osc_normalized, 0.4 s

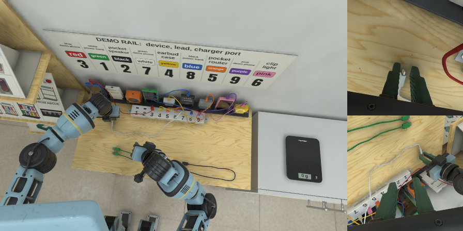R 480 -94 212, 42 45 -79, 0 87 50, 26. L 634 108 23, -1 2 -100, 13 -99 -2, 17. Base. Camera 343 -249 1123, 30 4 -95, 12 -99 0

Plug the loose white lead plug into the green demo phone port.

[0.000, 0.000, 0.000, 0.000, 0.000, 0.000, 0.52, 0.003, -0.001, -0.045, -0.005, 0.003, 0.012, 0.68, 0.000, 0.000, 0.000]
